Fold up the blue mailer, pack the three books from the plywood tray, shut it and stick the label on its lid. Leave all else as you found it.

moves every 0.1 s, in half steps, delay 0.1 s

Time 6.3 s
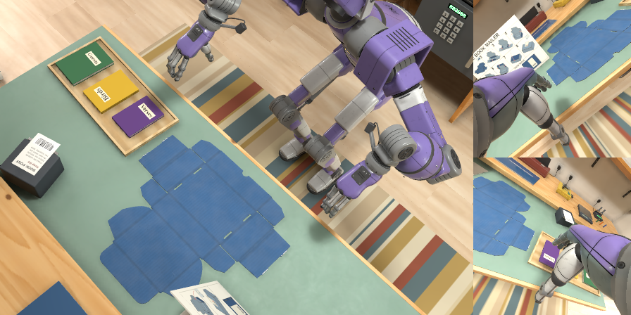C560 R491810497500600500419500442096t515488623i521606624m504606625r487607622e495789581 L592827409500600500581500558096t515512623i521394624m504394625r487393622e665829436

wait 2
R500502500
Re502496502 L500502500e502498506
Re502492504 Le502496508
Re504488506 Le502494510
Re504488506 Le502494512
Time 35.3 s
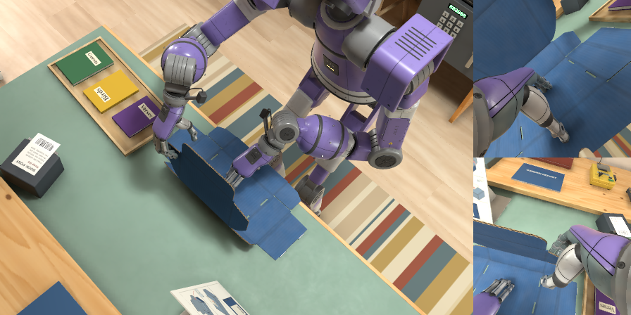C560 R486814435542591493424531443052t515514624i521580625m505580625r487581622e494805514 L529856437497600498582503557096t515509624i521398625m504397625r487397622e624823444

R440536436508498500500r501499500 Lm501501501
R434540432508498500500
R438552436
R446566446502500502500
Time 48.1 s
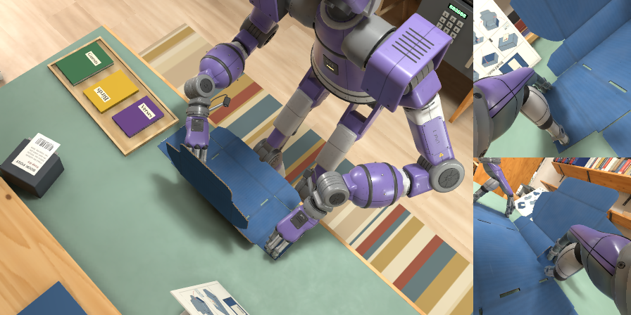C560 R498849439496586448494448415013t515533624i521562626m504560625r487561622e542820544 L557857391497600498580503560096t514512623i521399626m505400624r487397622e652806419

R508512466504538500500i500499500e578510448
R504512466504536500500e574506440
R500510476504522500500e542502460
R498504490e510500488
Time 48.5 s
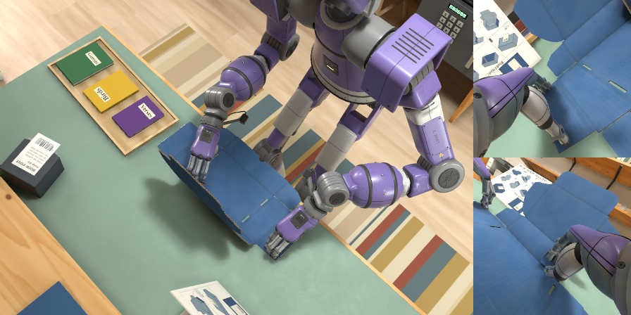C560 R500851433484587453471450418012t515533624i521560625m504560625r487561622e557822534 L557857391497600498580503560096t514512623i521399626m505400624r487397622e652806419

R500494514506500498500i499500500e494498518
R506482534508500496500e492494538
R510480548510500496500e488490552
R514484554512502496500e484486562
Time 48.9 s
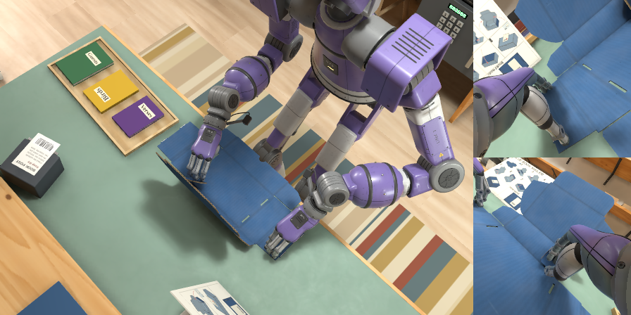C560 R500850435483589457467454418012t515533624i521560625m504560625r487561622e558821535 L557857391497600498580503560096t514512623i521399626m505400624r487397622e652806419

R516488558514502496500e480482566
R516492556514502496500i501500500e488480558
R510496536
R502500510504500498500
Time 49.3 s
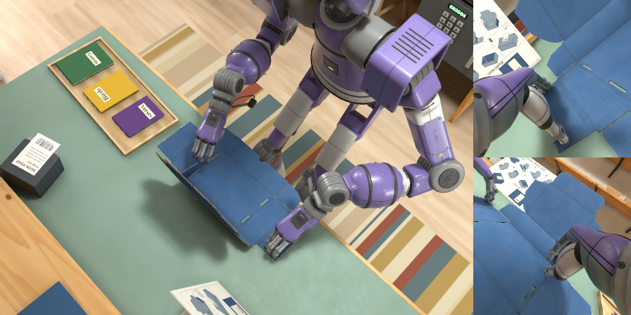C560 R504847448485593465465463414012t515533624i521560625m504560625r487561622e555818549 L557857391497600498580503560096t514512623i521399626m505400624r487397622e652806419

hold
hold
hold
R500500498
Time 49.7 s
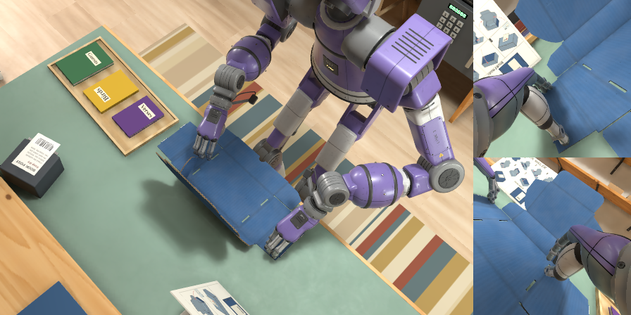C560 R504847449486593467465464414012t515533624i521560625m504560625r487561622e555817550 L557857391497600498580503560096t514512623i521399626m505400624r487397622e652806419

hold
Re474494518
Re442488534
Re428484538
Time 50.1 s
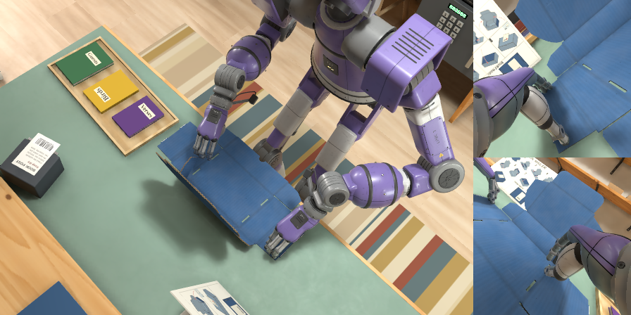C560 R504847449486593467465464414012t515533624i521560625m504560625r487561622e553817551 L557857391497600498580503560096t514512623i521399626m505400624r487397622e652806419

Re426482532
Re422478528
Re424476524
Re426474518
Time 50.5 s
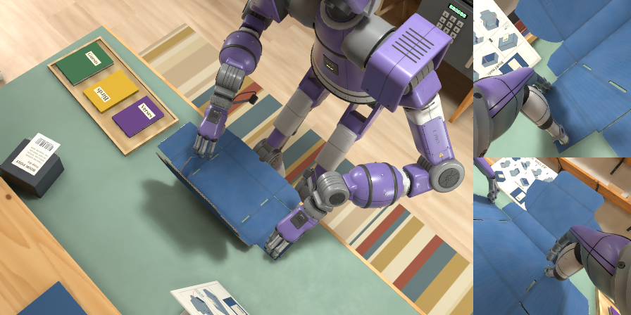C560 R504847449486593467465464414012t515533624i521560625m504560625r487561622e538813558 L557857391497600498580503560096t514512623i521399626m505400624r487397622e652806419

Rt500499500i500502500m500501500r500502500e428474512 Lm499504501r500504500
R514500504t500493500i500507500m500507500r500507500e458480514 L504508504t501486504i499508501m499509501r500511500
R538498514500502498500t500488500i500513500m500512500r501510500e508490518 L504480504t501469505i499517502m500514501
R554496522t500484500i500516500m500516500r500516500 L496468508502510498500t502453502i499525501m500519500
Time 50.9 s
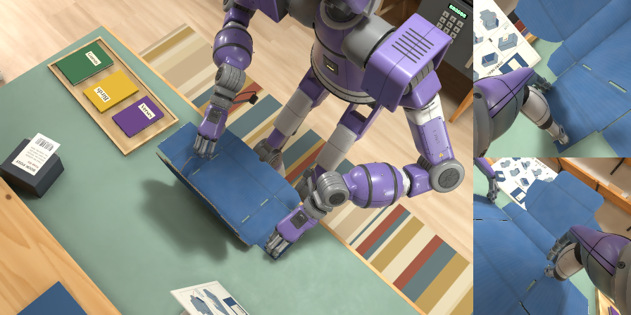C560 R505847450486593467465464414015t515532624i521562625m504562625r487563622e524808561 L557856391498600498580502560095t514510624i521401626m504400624r488402622e652806419

R560498524502502500500t500486500i500514500m500514500r500514500 L484474516500524500500t502458498i500520499m500513499
R558500524 L478490524500534500500t502471495i500513497m500508499r500502500
R554498522 L476496524500536498500t499508499i501506498m500515501r500522501
R534498514 L486500514502524498500t498515499i501502498m500511501r500516500
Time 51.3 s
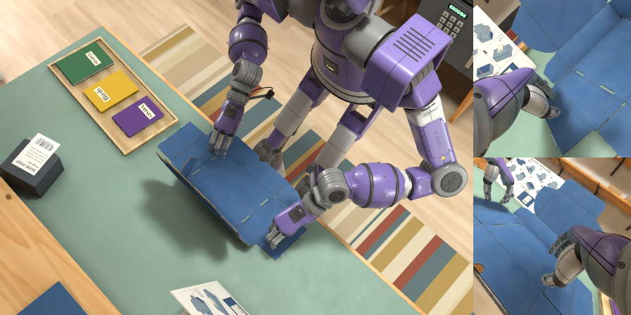C560 R517846454486594468463465414049t515515624i521579625m504579625r487579622e535807566 L555852394499600499588502547022t517461625i520429627m504420624r488408622e652803413

R514500506502500498500 L494500504t498521500i501494499m500502501
Lt500516499i500489499m500491500r500496499
Li500490500
R500500500 L500500500
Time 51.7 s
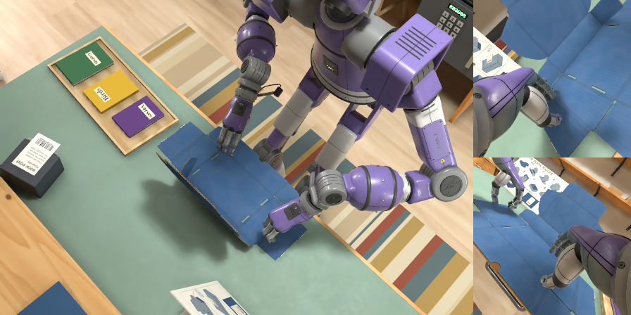C560 R522845456486594469463466414052t515514624i521580625m504580625r487580622e539807568 L553851396500600500593500537039t515480624i521425625m504425626r487423622e650802410

hold
Re490498500 Lt500501500
Re476496500
Re466494500
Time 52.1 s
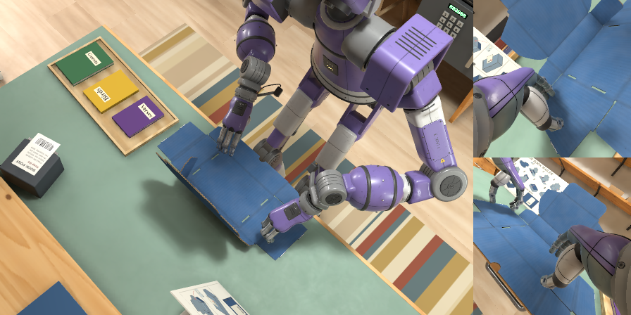C560 R522845456487594469463466414052t515514624i521580625m504580625r487580622e538807568 L553851396499600500593501538051t515486624i521420625m504420625r487420622e650802410

R510502502498500500500 L496500506500508500500
R526506508 L490500512500516500500
R536508510496498502500 L486500516500522500500
R536508510496498502500 L484500516498524502500
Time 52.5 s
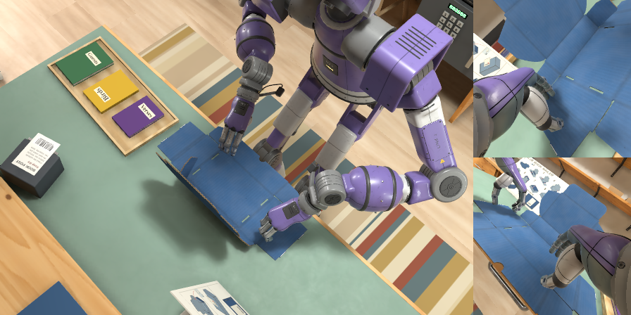C560 R524846457487594468463465414052t515514624i521580625m504580625r487580622e537806569 L552851397499600500595501532051t515487624i521420625m504420625r487420621e650801409

R542512510494498502500 L480500518498528500500
R552518510494496502500 L478500522500534500500
R544526504492496504500 L476500524502538500500
R526532498492498504500 L474500526502540500500
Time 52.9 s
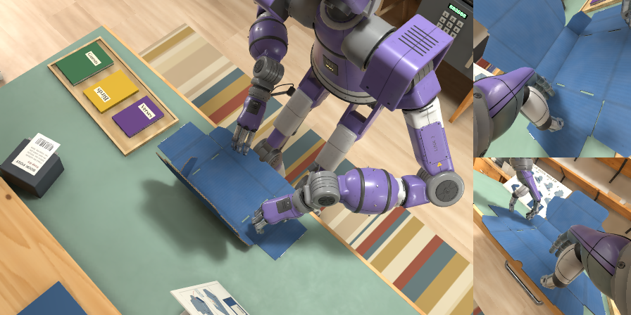C560 R533848459486592464466461415052t515514624i521580625m504580625r487580622e548804572 L548851401499600499599501512051t515487624i521420625m504420625r487420622e647800405

R512538496492500502500 L474498526500540500500
R504540494492500502500 L474498526500540500500
R502532496 L474500526500540498500
L476500524502540498500
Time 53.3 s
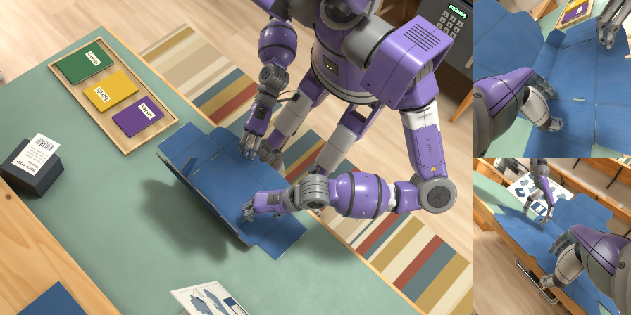C560 R537856458484589458467455417052t515514624i521580625m504580625r487580622e558804570 L542851407499600499598501482051t515487624i521420625m504420625r487420621e640799400

R500502500 L474498524502540500500
L474498526500540500500
L474500526500540500500
L474500526500538500500
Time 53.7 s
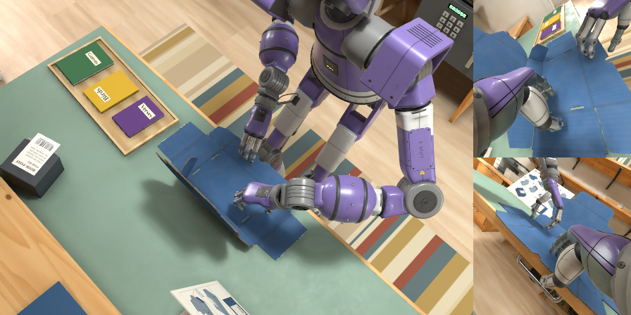C560 R537858457483589458467455417052t515514624i521580625m504580625r487580622e560804569 L537851412500600500589500454051t515487624i521420625m504420625r487420621e631800397

L478510522502532500500
L484524516502524498500
L492530508500514498500
L496526504500506500500
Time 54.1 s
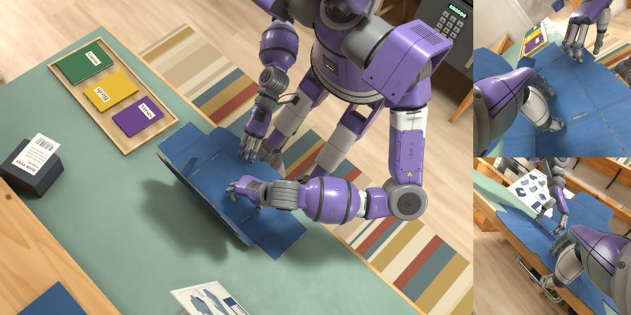C560 R537858457483589458467455417052t515514624i521580625m504580625r487580622e560804569 L533853417500600500575500434051t515487624i521420625m504420625r487420621e622801396

L500522502
L502524500
L502526500
Li499498500
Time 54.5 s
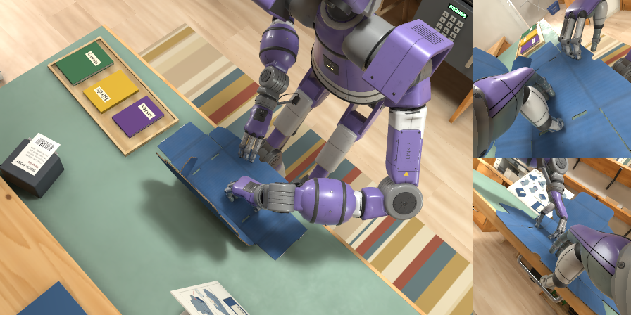C560 R537857458483589458467455417052t515514624i521580625m504580625r487580622e560804569 L532856417499600500574501432051t515487624i521421625m504421625r487420621e620802397

Li499497501m499497501
Lt499498501
Li499496501m499496501
Li499495501
Lt499497501m500496501
R496498500 Lt499497500i499494500
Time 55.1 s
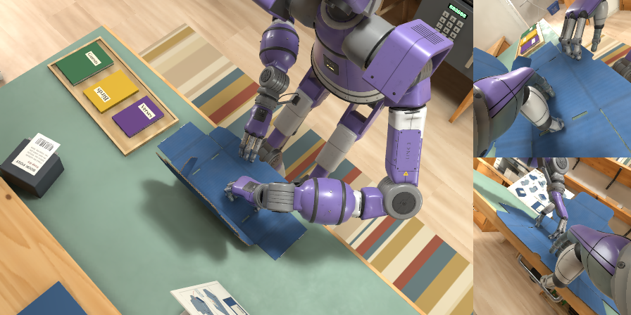C560 R537858458483589458467455417052t515514624i521580625m504580625r487580622e560804569 L532856418500600500573500432051t515488625i521422625m504420625r487420621e620802397

hold
R498500498 Li499494500
Li500494500
hold
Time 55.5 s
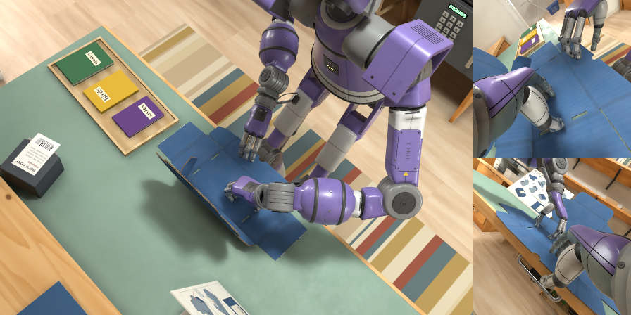C560 R537857458483589458467455417052t515514624i521580625m504580625r487580622e559804569 L532856417500600500573500432052t515487624i521421625m504420625r487420621e620802397

R494500496 Li500494500
R484500484 Lt498497500
R478496476 Li500495501
R480486478502500498500
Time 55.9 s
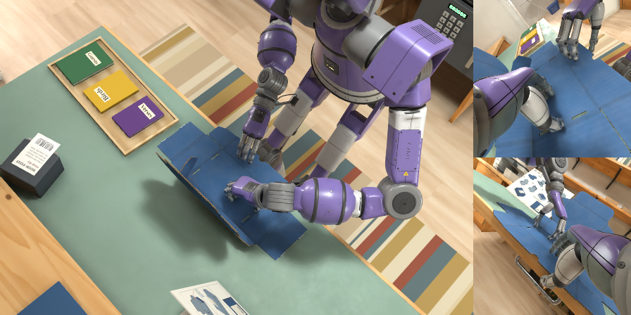C560 R535857456483589458467455417052t515514624i521580625m504580625r487580622e558805569 L532856417500600500574500432053t516487624i521419625m504419625r487420621e620802397

R484474482504500498500
R484460482508500496500
R478450476514500494500t498506500 Lt498497500i500496500
R470450466518498494500t498509500 Li500497500
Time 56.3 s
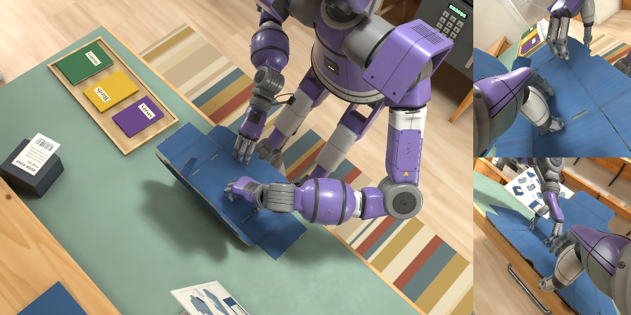C560 R532851453485591462466459415060t516506624i521580625m504580625r487580622e548808566 L531856417499600500574501432053t516487624i520418626m504419625r487420621e620802397

R464454458518496494500t498512500 Lt497497500
R460464454516490494500t499514500 Li501498500m501498501
R456478452510484496500t499514500 Lt496497500
R448494460504486498500t499513499 Li501499500m501499501
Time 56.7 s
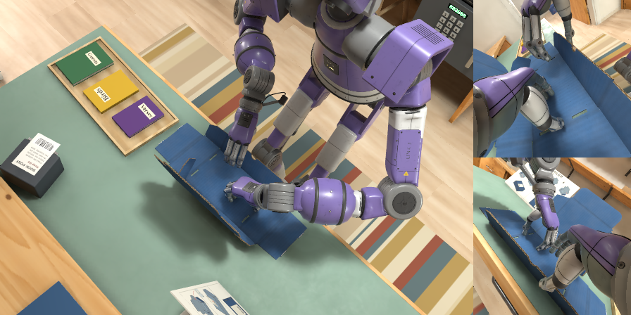C560 R526843445491596473469471409057t515509624i521580625m504580625r487580622e532813556 L531856417499600500574501433053t516486624i520418625m504419625r487420621e620802397

R442508466502490500500t498513499
R444522468
R458522480 Lt495498500i501500500
R486502508498504500500t495505499 Li502500500
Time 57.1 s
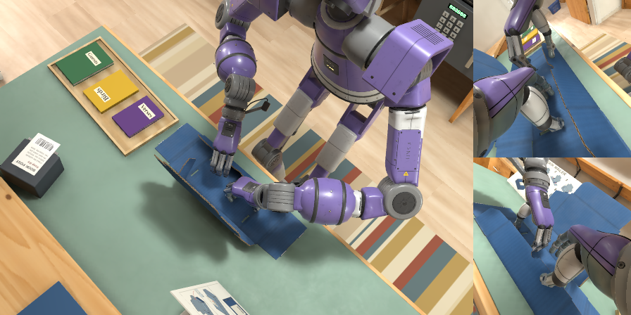C560 R516846439493596474474473407048t518517624i521580625m504580625r487580622e519813549 L531856417499600500574501433053t516486624i520418625m504419625r487420621e620802397

R506486536500510502500t494504500e516490536 Li502501501m501500501
R506490554502516500500t495501500e528488546 Li501501501
R496500560506520498500t496499500e532486550 Lt494497501
R488512560506522498500t498497500e532482548 Lt494497500i500501500m501499501
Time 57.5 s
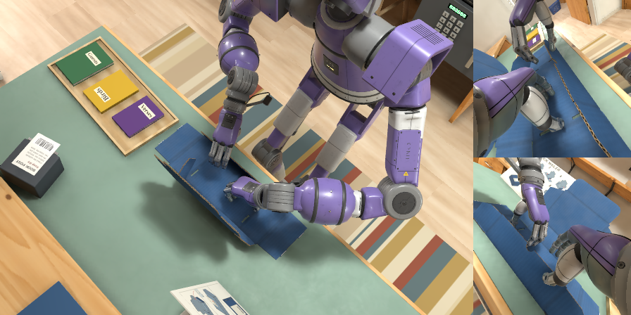C560 R516844447491597476467474409045t513520624i521580625m504580625r487580622e521811554 L531856417499600500574501433053t516487624i521419626m504419625r487420621e620802397

R484516558506520498500t499496500
R480520556506518498500t500496500 Li501502500
R476522554504514498500t501496500 Lm500499501
R472522552502504500500t503497500
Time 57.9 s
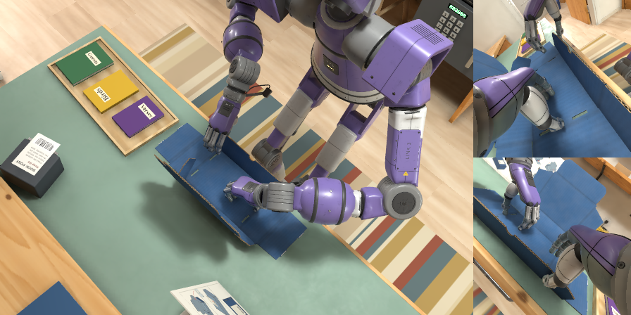C560 R513847460490598481453478414050t512516624i521580625m504580625r487580622e527807564 L531856417499600500574501433053t516487625i521419626m504420625r487420621e620802397

R470518544502494500500 Lt494497499i500502500
R480510524
Lt493496499
hold
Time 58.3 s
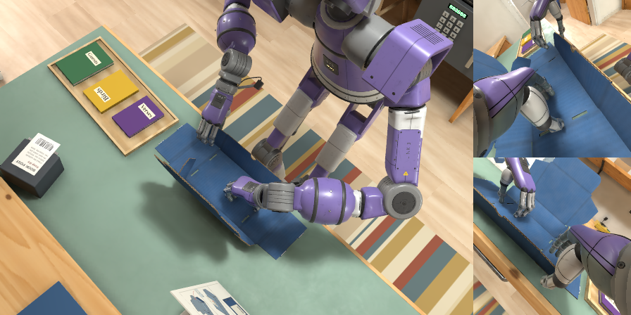C560 R508850467491598481455479413052t515513624i521580625m504580625r487580622e524799572 L531856417499600500574501433053t515488624i521419625m504420625r487420621e620802397

L508526498i500502500
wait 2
R500502498
Lt493495500i500503500
R500502500
hold
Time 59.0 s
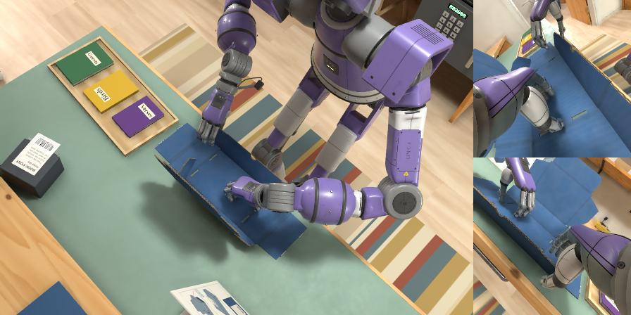C560 R508850467491598481455479413052t515513624i521580625m504580625r487580622e524799572 L531856417499600500574501433053t515487624i521419625m504419625r487420621e620802397

Li501504500
hold
L506524498m501499501
L506520498i500504500
R504502494 L512518494
R512502486 L518516486
R522500480500502500500 L526516478500504498500m501501501
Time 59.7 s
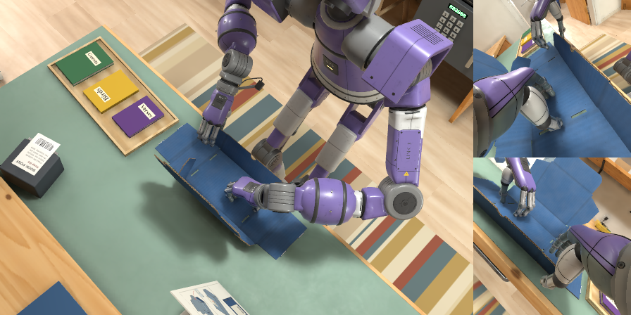C560 R509850467491598481455479413052t515513624i521580625m504580625r487580622e524799572 L532856417499600500574501433049t513483624i521421626m504417626r487420621e621802397

R528498474 L532516470t497501500i500499500
R530500474500502500500 L534516468498502498500t500504500i500498500m500508500
R530500474 L534516468498502496500t502506501i500497500m500509500
R520500482500502500500 L526520478t503508501m500510500
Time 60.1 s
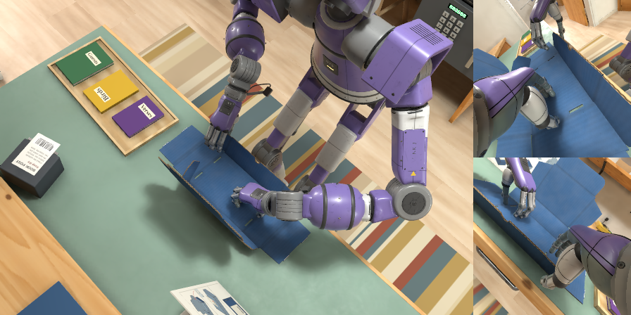C560 R515850462491598481454479414052t515513624i521580625m504580625r487580622e530805568 L537856412498600500573502431047t510479624i521421626m505414626r487420621e625800395

L516524486t504509501m500510499
L510526494t504511501m500509499
R500502500 L510526494t505512501
Lt505514501
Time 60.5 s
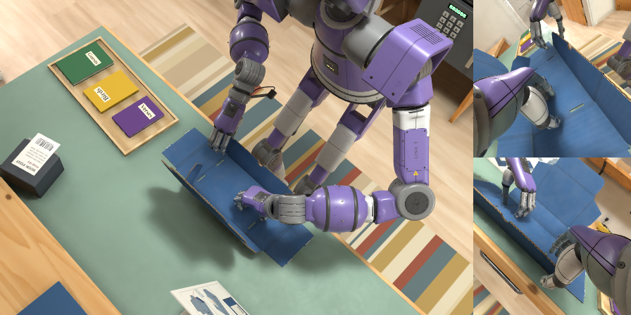C560 R517850460490598481453479414052t515513624i521580625m504580625r487580622e533807566 L538856410498600500572501431042t511479624i521420625m505424625r487420621e626799395

Lt506515501i499500500m499497500
Lt507517501m499495500
Lt507518501
R490500498500488500500 Lt508519501
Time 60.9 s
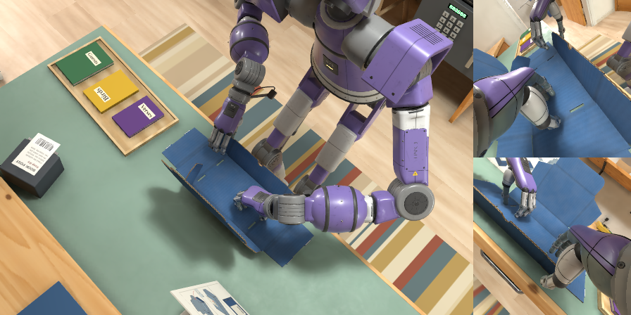C560 R517850460490598481453479414052t515513624i521580625m504580625r487580622e533807566 L538856410499600500572501430044t512480623i522420625m504422625r487420621e626799395

R476498496500474500500 Lt509520501m500498501
R468496496502466500500 Lt510522501
R472494496502464500500 Lt509522500
R482494492500462500500 Lt509522500
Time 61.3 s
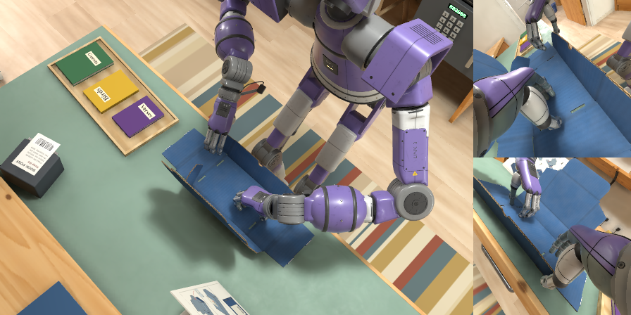C560 R512850460493598480470479407052t515513624i521580625m504580625r487580622e520802567 L538856410499600500572501430046t514482624i521421625m504421625r487420621e626799395

R492494486500462500500 Lt509523500
R496494484500464498500 Lt507520499
R498494482500464498500 Lt504515499i499497501
R498494482500462498500 Lt500505499m500498501
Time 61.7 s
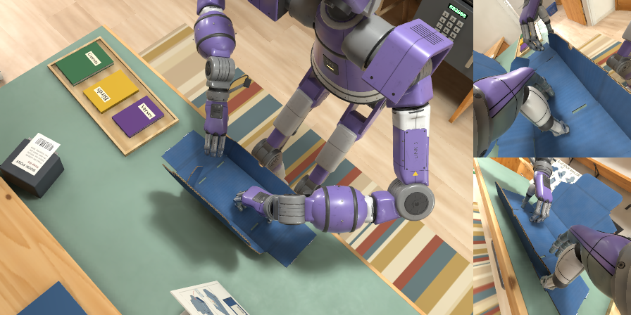C560 R511849458499598480496480402053t515513624i521580625m504580625r487580622e502793564 L538856410499600500572501431066t522502624i520420625m504420625r487420621e626799395

R500494482500462500500 Lt498497500i500498501
R502494482500462500500 Lt497493501m501499501
R506494480500462498500 Lt496490501
R504494480500462498500t500503500 Lt495487501i501498501
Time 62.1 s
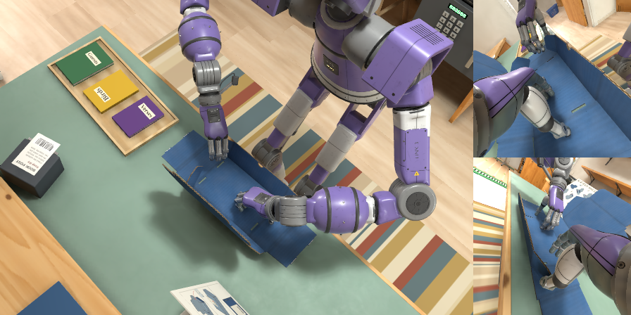C560 R511847454504598480523480405054t515512624i521580625m504580625r487580622e490786557 L538856410498600501572502431068t522503624i520419625m503419625r487420621e627799395

R506496478500462498500 Lt494485500
R510496472500462498500t499503501 Lt494484500
R516494464500462500500t499503501 Lt495484499i501499500m501501500
R526494460500466500500e486516440 Lt497487499
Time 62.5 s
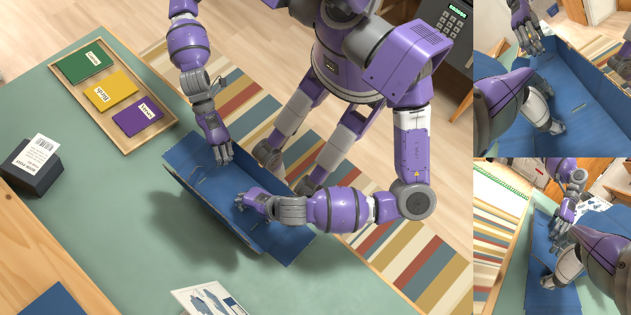C560 R513846449510598482548479415053t515512625i521580625m504580625r487580622e483783548 L538856409498600501573502431058t515492624i521419626m504418625r487420621e627799395

R534498456500472498500 Lt499493499
R542504458500480498500 Lt500496500
R550510464500490500500 Lt500498501m500501501
R554516478t500503499 Lt501499501
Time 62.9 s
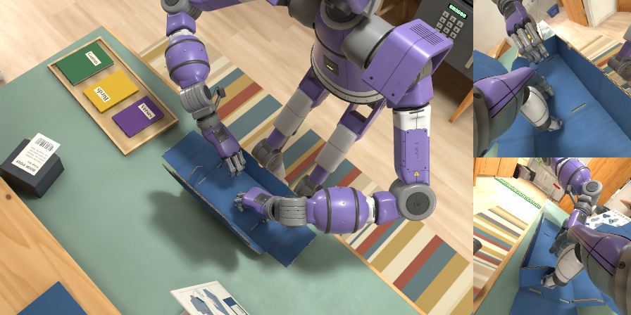C560 R521846441513598484563479425052t514513625i521580625m504580625r487580622e482788536 L538856409498600501573502431049t513483623i521419625m504419625r487420621e627799395

R554520492 Li501499501m500502501
R522506500494504494500t501502499 Lt501500501
R476480504486508488500 Lt502501501
R444466516480512484500t502500500 L508524500t502502500i501499500
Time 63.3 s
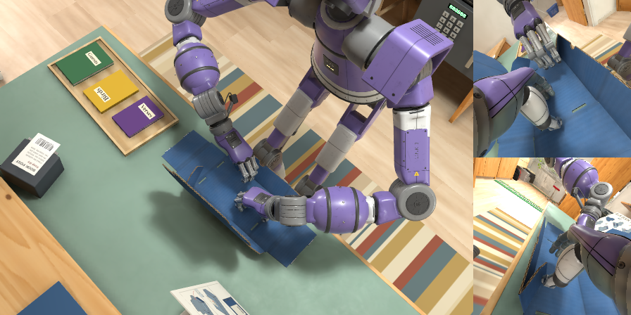C560 R528848439515597481561476425050t514516624i521580625m504580625r487580622e484792533 L538856409498600501572502431049t514483624i521420626m504419626r487420621e627799395

R432464530474514480500t502499500 L508520500
R426468540474518482500t501498500 L514518496t502503500m500502500
R418470548480522486500t500498500 L522518488
R418478552484522490500 L528518482t503505501
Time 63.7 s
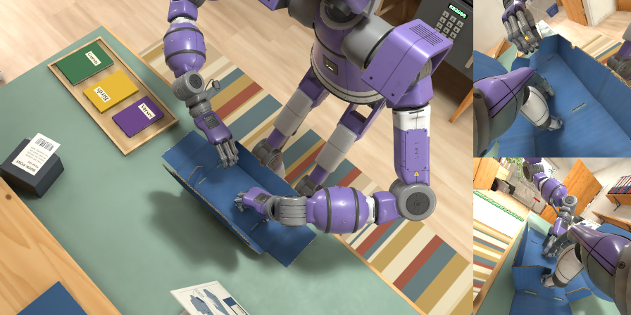C560 R514840445524590463548456425051t516515624i521580625m504580625r487580622e485786548 L539856409498600501572502431049t514483624i522418626m504418625r487420621e627799395

R416488556484522492500 L528518478i500502500
R424506556480514490500 L522518484t502510501i499502500m500503500
R430522558472506486500 L514520492t502513501i499503500
R436532558466502482500e562564512 L506522498t501513501
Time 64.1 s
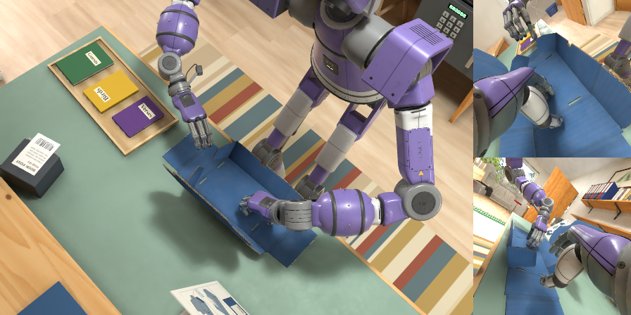C560 R497838457525582448535442426052t516514624i521580625m504580625r487580622e491782562 L542856406499600500572501431046t516480624i522418626m504420625r487420621e630797394

R438534558464500482500e564578492 L502526502t501513501i499503500
R458526544474500488500e544558484 L502528502t500513501
R482514520 Lt500513501i499501500m499498501
R496504502498500498500
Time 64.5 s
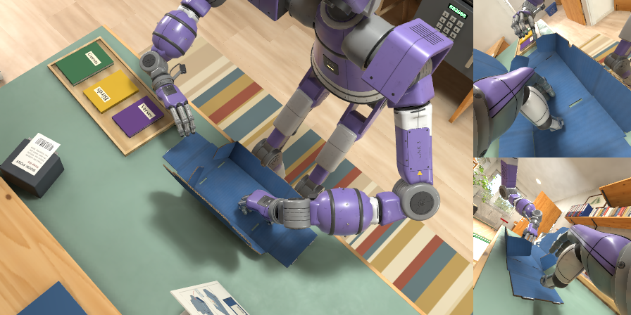C560 R487843467532566432529425441052t516514624i521580625m504580625r487580622e503795562 L541856407499600500572500431048t516486624i521422625m504423625r487420621e629798394

Lt500511500i499498500m499497500
R500502496 Lm499496501
R496512498 Li499497500m500495501
R490528498502498500500e510526478 Lt499511500i500496501
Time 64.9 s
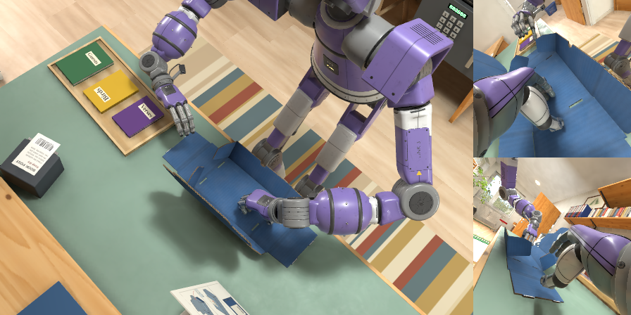C560 R487843467532565432528424441052t516514624i521580625m504580625r487580622e503796561 L541856408500600500572500431048t516486624i521423625m504423625r487420621e628798394

R486538498500496500500 Lm500495501
R488540498500496500500 Li500495501m500494501
R496528494
R508512486502498500500 Li499494500m500495501
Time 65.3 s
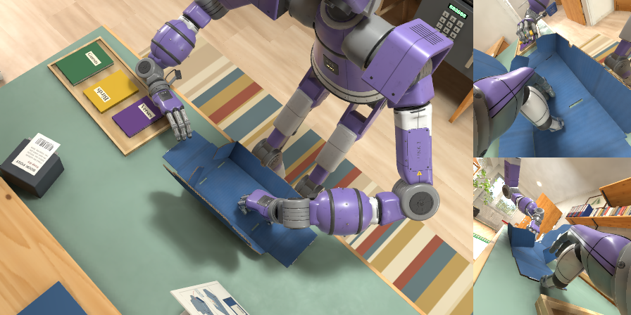C560 R485851467534565432530424442052t516514624i521580625m504580625r487580622e504801555 L541856407500600500572500431049t516486624i521423625m504420625r487420621e628798394

R512504484 Lt498511500i499493500
R514502486
R512500488502500500500t501498500 Li500494500
R514496486502500500500t502499501 Li500494501
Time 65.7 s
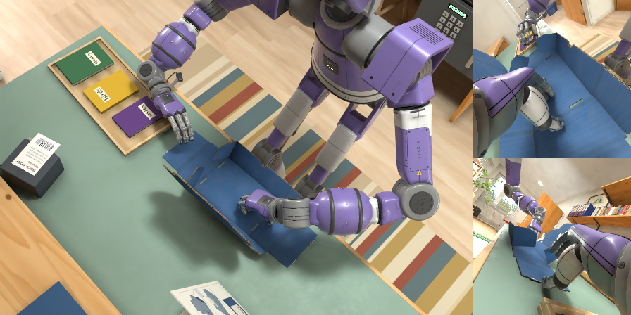C560 R487851465534566433530425441053t513513624i521580625m504580625r487580622e504802554 L541856407500600500572500431051t516486624i520421625m504420625r487420621e628798394

R512494488504500500500t503501501
R510492490502498500500t504504501 Lt497511500
R508484490504496502500t506506501
R510472488506494502500t507509500
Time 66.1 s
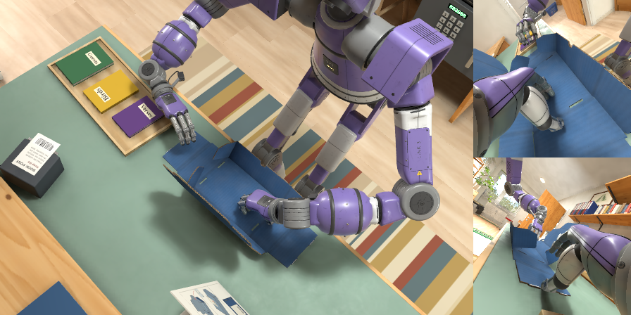C560 R488849464533569436532427439059t511506624i521580625m504580625r487580622e504801556 L541856407499600500572501431051t516486624i521420625m504419625r487420621e628798394

R516464484508492504500t507511500 Li501494500
R522464478510492504500t508513500
R526466474510492504500t507515500 Lt497510500m500497501
R530472470508494504500t506515500e480480500
